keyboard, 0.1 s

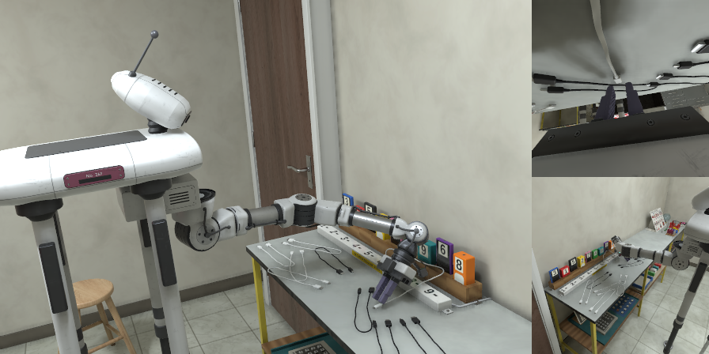R 265 790 1465, -60 74 -30, 44 0 -90, 20. Base. Camera 822, -2 26 97, 100 10 0

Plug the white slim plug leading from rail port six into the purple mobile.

> f3
